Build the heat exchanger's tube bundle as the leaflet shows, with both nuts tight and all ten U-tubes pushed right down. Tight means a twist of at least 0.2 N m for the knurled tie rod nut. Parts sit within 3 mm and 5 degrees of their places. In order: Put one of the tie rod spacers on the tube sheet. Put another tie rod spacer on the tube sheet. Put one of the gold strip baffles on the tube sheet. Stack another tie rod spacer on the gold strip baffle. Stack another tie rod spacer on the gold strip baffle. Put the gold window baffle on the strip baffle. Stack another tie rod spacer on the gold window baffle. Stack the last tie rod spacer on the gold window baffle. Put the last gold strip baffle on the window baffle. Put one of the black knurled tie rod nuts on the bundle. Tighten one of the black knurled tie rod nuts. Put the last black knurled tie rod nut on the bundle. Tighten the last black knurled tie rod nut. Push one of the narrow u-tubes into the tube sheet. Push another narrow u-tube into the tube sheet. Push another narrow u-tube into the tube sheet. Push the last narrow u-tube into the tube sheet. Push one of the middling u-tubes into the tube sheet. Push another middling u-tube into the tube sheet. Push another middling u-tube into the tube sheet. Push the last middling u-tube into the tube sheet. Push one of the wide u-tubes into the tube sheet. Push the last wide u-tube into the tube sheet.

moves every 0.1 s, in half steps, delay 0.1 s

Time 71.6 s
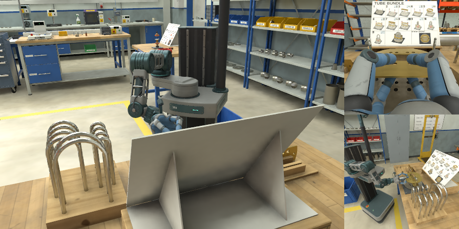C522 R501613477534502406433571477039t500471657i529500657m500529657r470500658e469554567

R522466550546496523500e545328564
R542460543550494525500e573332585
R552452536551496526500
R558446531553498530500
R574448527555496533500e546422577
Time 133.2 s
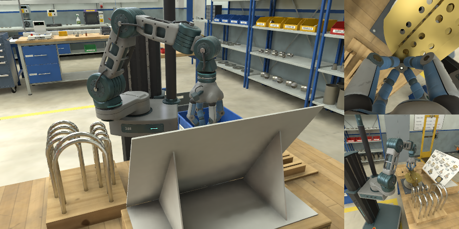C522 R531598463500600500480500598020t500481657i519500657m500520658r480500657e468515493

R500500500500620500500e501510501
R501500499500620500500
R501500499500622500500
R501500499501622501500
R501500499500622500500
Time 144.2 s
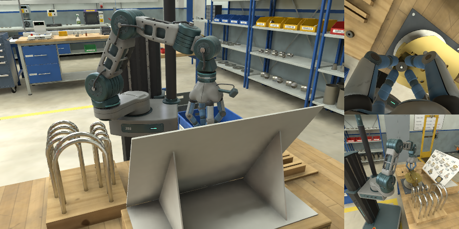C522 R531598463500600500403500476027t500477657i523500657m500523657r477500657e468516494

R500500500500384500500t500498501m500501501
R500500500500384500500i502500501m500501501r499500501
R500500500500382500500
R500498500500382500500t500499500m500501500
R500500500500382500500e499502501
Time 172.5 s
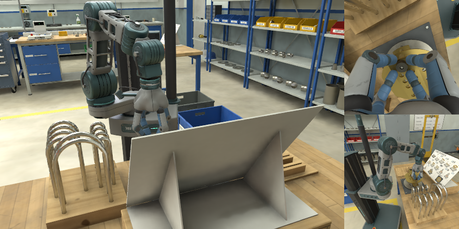C522 R487598447500600501569500572033t500474657i525500657m500526657r474500658e443510499

R500500500499380499500
R500500500499380501500
R500500500499386501500
R499500501500428500500
R500500500500474500500
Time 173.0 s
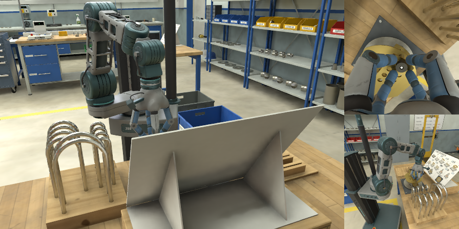C522 R487598447500600500467500594033t500474657i525500657m500526657r474500658e443510500

R500500500500496500500
hold
hold
Rt500504500i495500500m500495500r505500500
hold
Rt500504500i495500500m500495500r505500500
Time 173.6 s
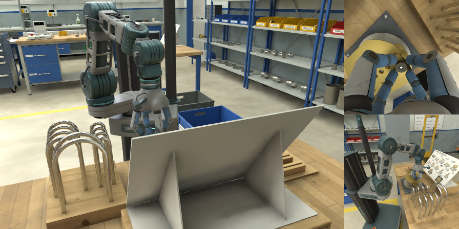C522 R487598447500600500456500590029t500476657i523500657m500524657r476500658e443510500

Rt500504500i495500500m500495500r505500500
Rt500504500i495500500m500495500r501500499
Rt500501500i497500499m500497499r504500498
Rt500506497i490500495m500490495r512500494
Rt500508495i486500492m500486492r516500492
Rr515500493
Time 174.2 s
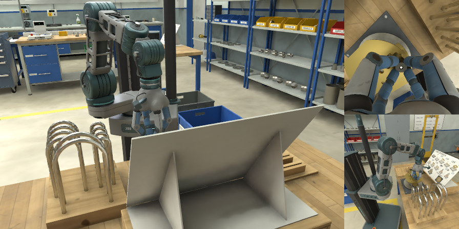C522 R487598447500600500456500590021t500480657i519500658m500519657r480500657e443510500

hold
R500500500500526500500t500507497m500488494
R500500500500574500500
R500500500500608500500t500508497i486500493m500487493r515500493
R501500499500620500500t500509496i484500492m500485492r517500492
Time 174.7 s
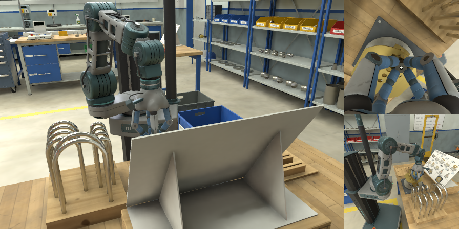C522 R487598447500600500500500600020t500480656i519500657m500519657r480500657e443510499

R500500497500622500500t500510495i482500491m500483491r519500491e499506499
R499500499500622500500t500511495i481500490m500482490r520500490
R499500499500622500500
R499500499500622500500
R499500499500622500500
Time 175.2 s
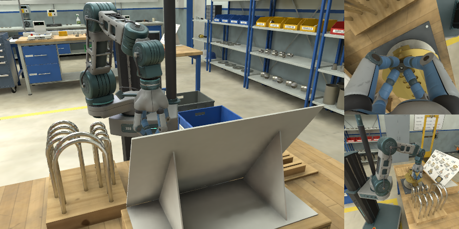C522 R487598447500600500585500553020t500480656i519500657m500519657r480500657e443510499

R499500499500622500500
R499500499500622500500
R499500499500622500500
R499500499500622500500
R499500499500622500500e499506499
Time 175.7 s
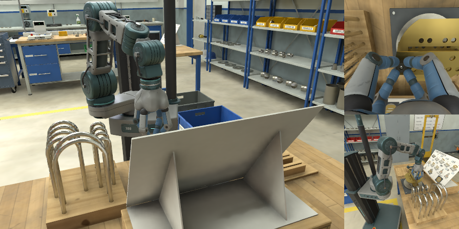C522 R487598447500600500578500438020t500480656i519500657m500519657r480500657e443510499

R497500500500622500500
R497500500500620500500
R497500500501620499500
R497500500501622499500
R497500500500622500500
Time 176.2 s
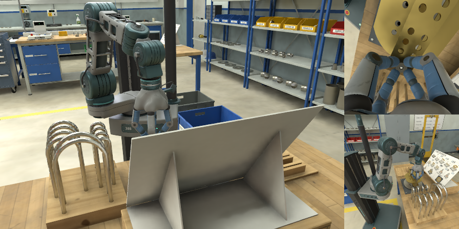C522 R487598447500600500490500401020t500480656i519500657m500519657r480500657e443510499

R497500500500622500500
R497500500500622500500
R499500501500620500500
R499500501500620500500
R499500501500622500500e496506501
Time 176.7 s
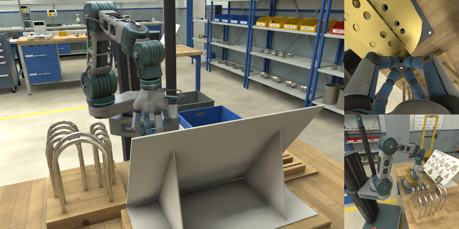C522 R487598447500600500403500476020t500480656i519500657m500519657r480500657e443510499

R500500500500622500500
R500500500499622501500
R500500500500594500500
R500500500500546500500
R500500500500512500500
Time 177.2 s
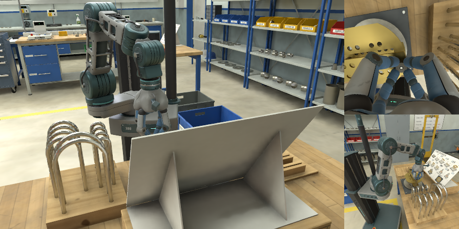C522 R487598447500600500419500558020t500480656i519500657m500519657r480500657e443510499

Rt500508496i484500492m500485493r516500492
Rt500506497i487500493m500488494r513500493
Rt500505498i490500495m500491496r510500495
R500498500t500502499i496500498m500497498r504500498
R500498500500492500500t500499500i501500500m500501500r499500500
R500498500500450500500t500497500i503500500m500503500r497500500
R500498500500406500500t500497500i504500500m500503500r497500500
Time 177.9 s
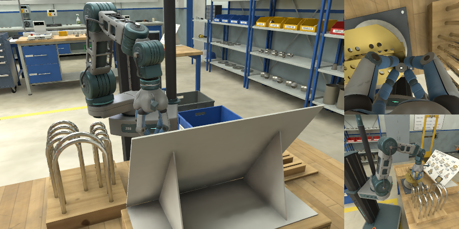C522 R487598447500600500412500547024t500478657i521500657m500521657r478500658e443510499

R500498500500384500500
R500500500500380500500i503500500m500502500r498500500
R500500500500378500500t500499500m500502500r498500500
R500500500500378500500t500498500i502500500m500502500
R500498500500380500500
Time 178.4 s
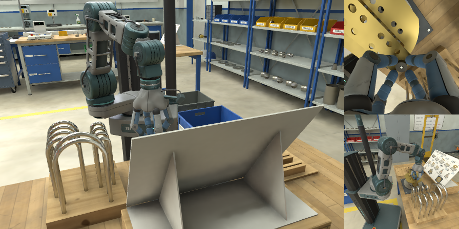C522 R487598447500600500418500443030t500475657i525500657m500524657r475500657e443510499

R500500500500380500500t500499501
R500500500500378500500
R500500500500378500500m500501500
R500500500500380500500
R500500500501380501500e499508499
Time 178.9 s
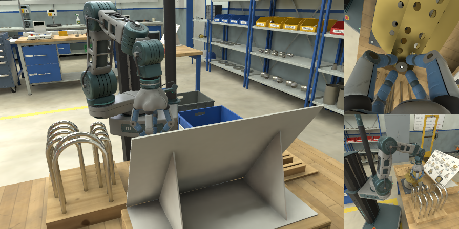C522 R487598447500600500515500401032t500474658i526500657m500526657r474500657e443509500

R500500500501378501500
R499500501500378500500
R500500500500380500500
R500500500500380500500
R500500500500378500500
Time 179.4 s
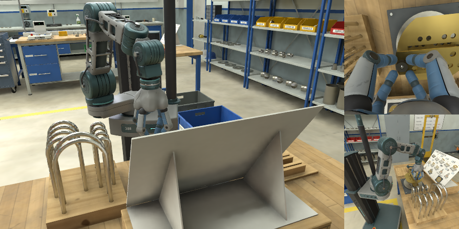C522 R486598447500600500595500470033t500474658i526500657m500526657r474500657e443510499

R500500500500378500500
R500500500500380500500
R500500500500380500500
R500500500499378501500
R500500500499378501500
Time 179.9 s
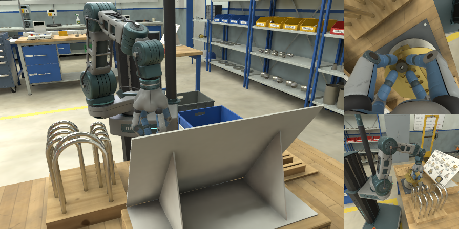C522 R486598447500600500577500564033t500474658i526500657m500526657r474500657e443510499

R500498500500380500500
R500500500500380500500
R500500500500378500500
R500502500500386500500
R500502500500428500500
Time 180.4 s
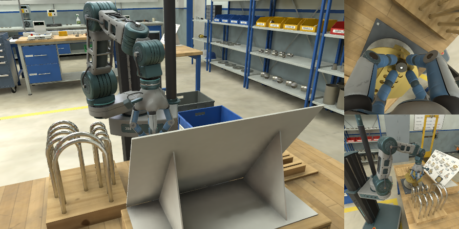C522 R487598447500600500476500597033t500474658i526500657m500526657r474500657e443510499

hold
hold
hold
R500500500500500500500t500505500i495500500m500496500r505500500
hold
Rt500506500m500496500r505500500
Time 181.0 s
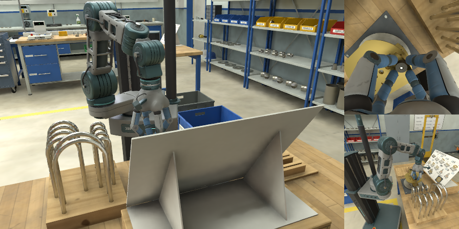C522 R487598447500600500456500590027t500478658i523500657m500523657r478500658e443510499

Rt500506500i495500500m500496500r505500500
Rt500501499i495500500m500496500r500500499
Rt500502499i499500500m500500501r502500499
Rt500507497i493500496m500493497r509500496
Rt500511495i487500493m500487493r516500493
Rt500511495i487500493m500487493
hold
R499500501500526500500
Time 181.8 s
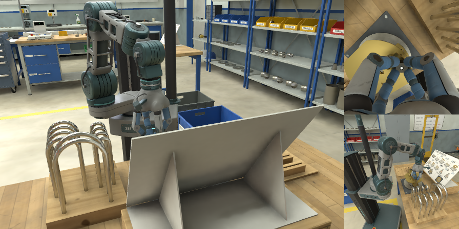C522 R487598447500600500456500590020t500481657i519500657m500520657r480500657e443510499

R499500501500574500500e496506501
R500500500500610500500t500511495i487500493m500487493r515500492
R500500500500620500500t500512494i485500492m500485492r517500491
R500500500500622500500t500513493i483500491m500483491r519500490
R500500500500622500500t500514493i482500490m500482490r520500490
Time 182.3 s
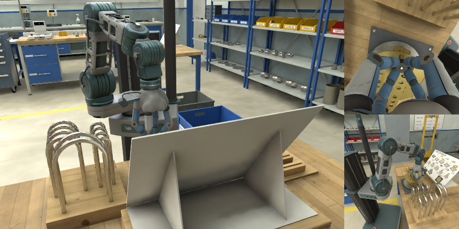C522 R487599447500600500523500597020t500481657i519500657m500520657r480500657e443510499

R500500500500620500500t500513494m500482491
R500500500500620500500
R500500500500622500500
R500500500500622500500
R500500500500622500500e497506500
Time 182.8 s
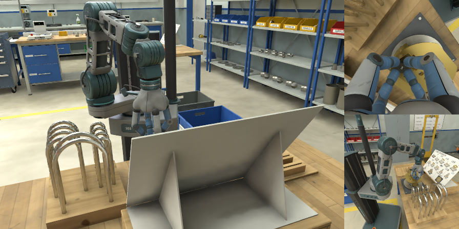C522 R486599447500600500597500522019t500482657i519500657m500520657r481500657e443510499

R501500499500622500500
R500500500500620500500
R500500497500620500500
R499500499499622499500
R499500499499622499500
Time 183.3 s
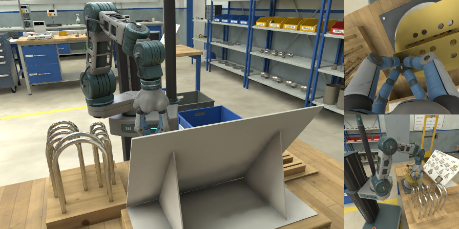C522 R487599447499600500554500416019t500481657i519500657m500520657r481500657e443510499

R499500499501622499500
R499500499500622500500
R499500499500622500500
R499500499499622499500
R499500499499620499500e496506501
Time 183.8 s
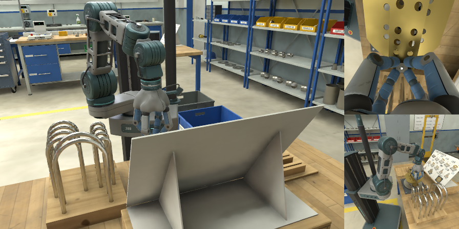C522 R487599447500600500448500415019t500481657i519500657m500520657r481500657e443510499

R499500499500622500500
R497500500500622500500
R497500500500622500500
R497500500500622500500
R497500500500620500500
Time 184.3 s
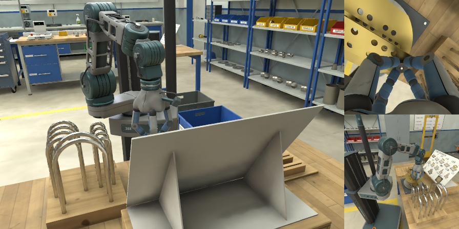C522 R487599447500600500400500510019t500481657i519500657m500520657r481500657e443510499

R497500500499594501500
R499500501499548501500
hold
hold
hold
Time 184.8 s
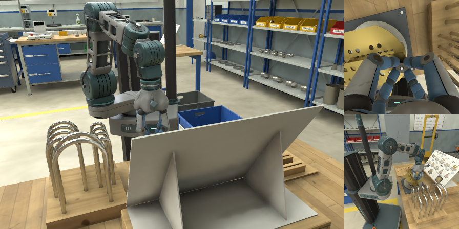C522 R487599447500600500420500560019t500481657i519500657m500520657r481500657e443510499

hold
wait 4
R499498501t500507497i491500496m500491496r510500496
R499494501500492500500t500499500i501500500m500499500r501500500
R499494501500450500500t500498500i502500500m500502500r498500500
R500496500500404500500t500496500i504500500m500504500r496500500
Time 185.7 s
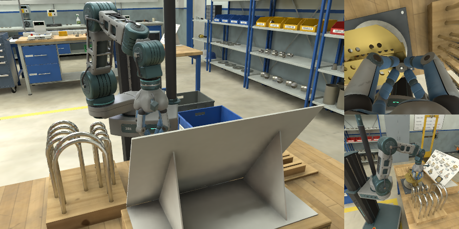C522 R487598447500600500412500548023t500479658i521500657m500521657r479500658e443510500

R500498500501382501500t500496499i504500499m500505499r496500499
R500500500501380501500i503500500m500503500
R500500500500380500500t500498500m500501500
R500500500500380500500r499500500
R500500500500380500500t500499500i501500500m500501500
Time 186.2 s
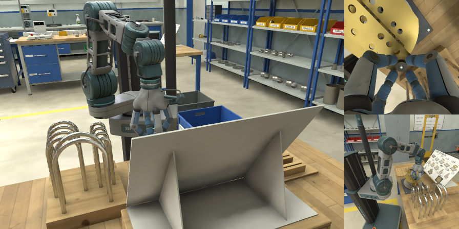C522 R487598447500600500417500444031t500475657i525500657m500525657r475500657e443510499

R500500500500380500500t500499500
R500500500500378500500e497506500
R500500500500378500500i501500500r499500500
R499500501501380501500i501500501m500500501
R500500500500380500500
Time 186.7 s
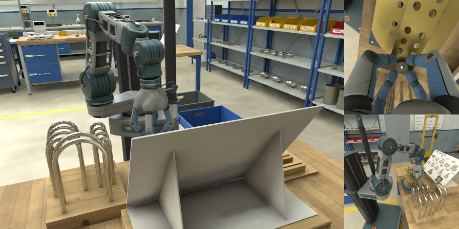C522 R487598447500600500514500401033t500474657i526500657m500526657r474500657e443510500

R500500500500380500500
R500500500500380500500
R500500500500380500500
R500500500500380500500
R500498500499380501500
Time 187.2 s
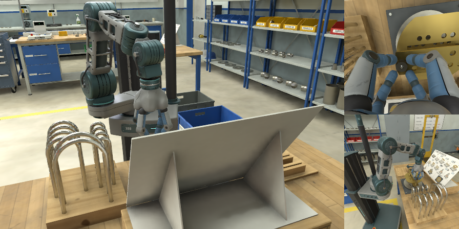C522 R487598447500600500591500458033t500474657i526500658m500526658r474500657e443510499

R500500500499380501500
R500500500500380500500
R500500500500380500500
R500502500499378501500
R500504500499388501500e500506500
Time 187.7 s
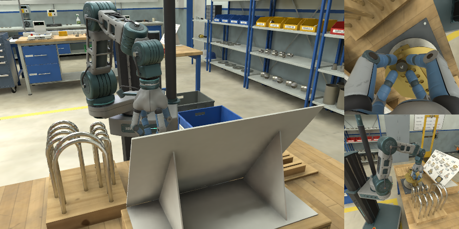C522 R487598447500600500570500571033t500474657i526500658m500526658r474500657e443510499

R500502500500430500500
R500500500500474500500
hold
R500500500500500500500
hold
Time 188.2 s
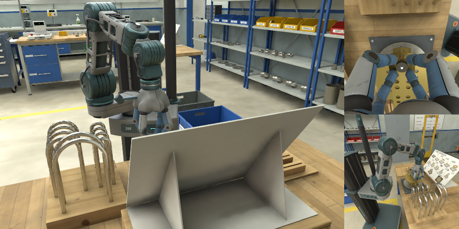C522 R487598447500600500545500589033t500474657i526500658m500526658r474500657e443510499

hold
hold
R500502500t500505500i494500500m500494500r504500500
R501502501
R501502501t500505500i494500500m500494500r504500500
R500502500500508500500t500505500i494500500m500494500r504500500
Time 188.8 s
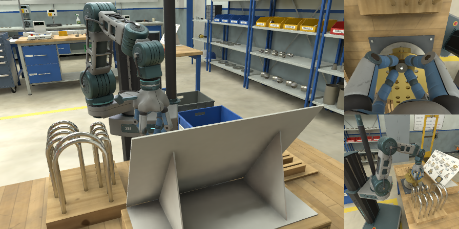C522 R487599447500600500545500589024t500478658i521500658m500521658r477500657e443510499

R500502500500548500500t500500499i500500499m500499499r504500500
R501502499500592500500t500501499i498500499m500497499r501500500
R501504499500616500500t500506497i490500495m500490495r508500496
R500502500500620500500t500511496i483500492m500483492r514500493
R499502499500620500500t500514494i479500489m500479489r519500490
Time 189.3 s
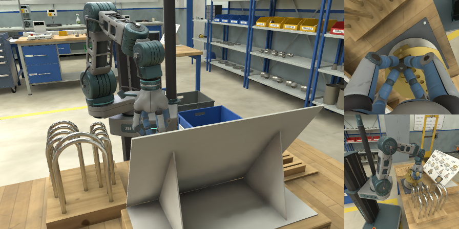C522 R487599447500600500595500532020t500480657i519500657m500519657r480500657e443510499

R499502499500620500500i480500490
R499502499500620500500
R499502499500620500500e499506499
R499502499500620500500
R499502499500620500500
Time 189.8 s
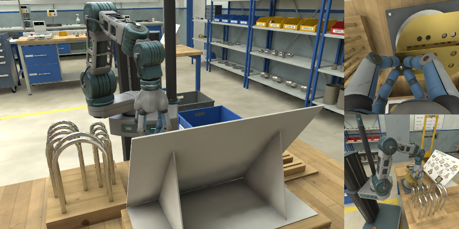C522 R487599447500600500579500438019t500481657i519500657m500519657r480500657e443510499

R499502499500620500500
R499502499500620500500
R497502500500620500500
R499502501500620500500
R499502501500620500500
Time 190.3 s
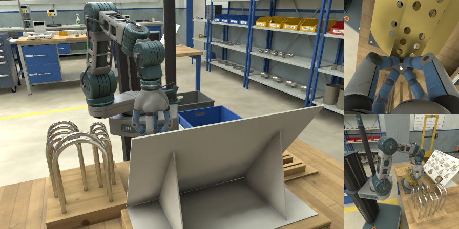C522 R487599447500600499470499405019t500481657i519500657m500519657r480500657e443510499

R499502501501620499500
R499502501501620499500e496506498
R499502501500620500500
R499502501500620500500
R500502500501620501500
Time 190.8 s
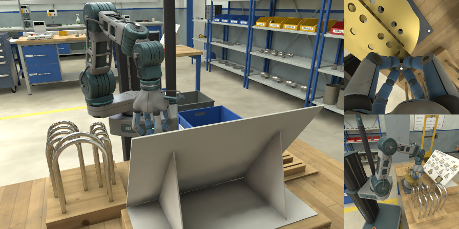C522 R487599447500600500402500483019t500481657i519500657m500519657r480500657e443510499

R500502500501620501500
R499502501500614500500
R500502503500574500500
R501502501500530500500
hold
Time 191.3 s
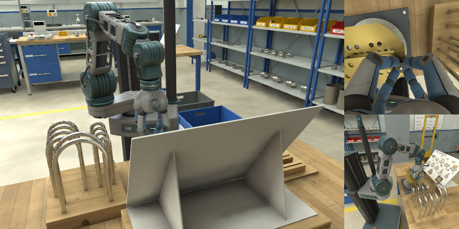C522 R487599447500600500416500554019t500481657i518500657m500519657r480500657e443510499

hold
Rt500509496i486500493m500485493r515500493
Rt500503499i495500498m500495498r505500498
Rt500499500i501500500m500501500r499500500
Rt500497500i503500500m500503500r497500500
Rt500496500i504500500m500504500r496500500
hold
Rt500497500m500503500r497500500
Rm500503500r497500500
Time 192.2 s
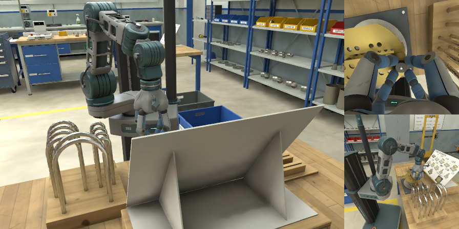C522 R487599447500600500417500556028t500476657i523500658m500523657r475500657e443510499

Rt500498500
Rt500498500m500503500
Rr498500500
Rm500502501
Rm500501501
Ri499500499m500499500r501500500
R500486500500498500500i500500499m500501500r501500500
R499460501500496500500t500498500i503500499m500502500r499500500
R487446509500474500500t500496501i507500501m500505501r496500501
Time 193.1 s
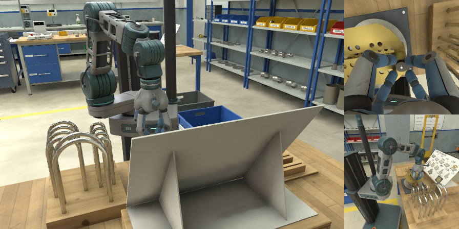C522 R487595447500600500416500554033t500474657i524500657m500526657r474500657e442510500

R469452520500436500500t500496501i507500501m500505501
R456464529500408500500m500504500
R452472533500396500500m500502500
R452476533501394501500r499500500
R453478532501394501500
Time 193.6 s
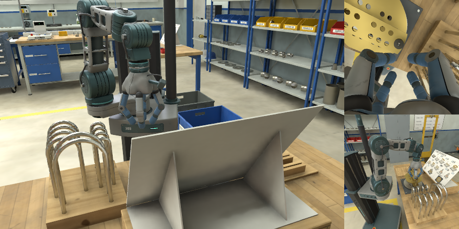C522 R476586454500600499402500479041t500470658i530500658m500530657r470500658e433507511

R453478532501394501500
R451478532501394501500
R451478532501394501500
R452478533501394501500
R452478531501394501500
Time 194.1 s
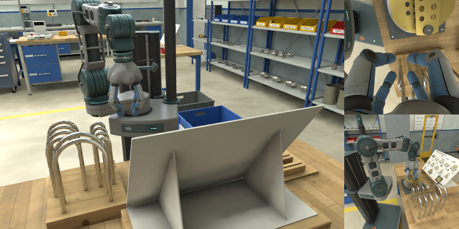C522 R463580463500600499463499407041t500470658i530500658m500530657r470500657e424507523

R451482523501394501500
R449490509501394501500
R447500492501394501500
R446508477501396501500
R444516462501398501500
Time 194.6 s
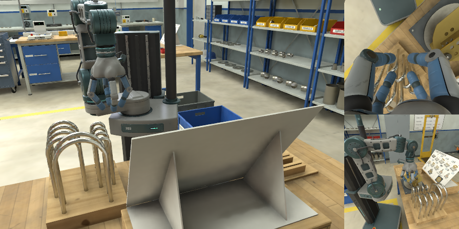C522 R449578464500600500556500417041t500470658i530500658m500530657r470500657e421507530

R449518460500410500500
R462516467499432501500
R478510479499456501500
R491504490
R497500497499496501500
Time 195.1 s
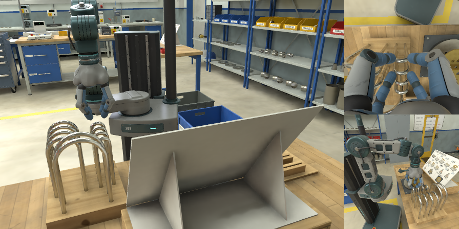C522 R440581457500600501591500458041t500470658i530500658m500530657r470500657e423507526

R500500500
hold
hold
hold
R500518500t500506500i494500500m500495500r505500500
R500538500
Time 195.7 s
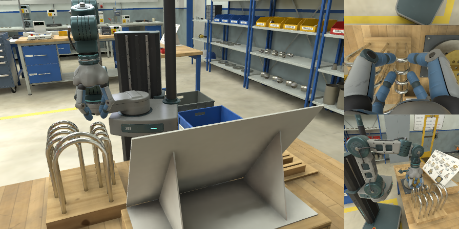C522 R440582457500600500591500458041t500470658i530500658m500530658r470500657e423507526

R499546499t500506500i494500500m500495500r505500500
R500540500t500506500i494500500m500495500r505500500
R500524500t500506500i494500500m500495500r505500500
Rt500506500i494500500m500495500r505500500
Rt500506500i494500500m500495500r505500500
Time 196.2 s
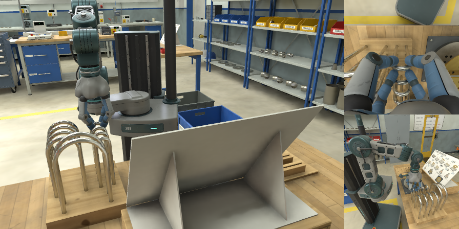C522 R440591456500600500591500458023t500480658i521500658m500522658r478500658e423507524

Rt500501500i494500500m500499500r501500500
Rt500505498i493500497m500493497r507500497
Rt500512493i483500490m500481490r518500490
Rt500519488i473500482m500472483r528500483
Rt500519488i472500481m500470481r530500481
Rt500518490m500471483r529500483
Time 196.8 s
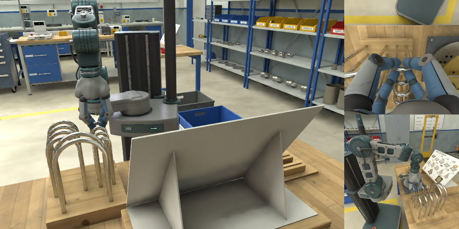C522 R440591456500600500591500458016t500485656i516500657m500519657r481500657e423507524

Ri474500483r528500483
Rm500472483
R500498500
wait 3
R501490501
R501484501
R500488500
hold
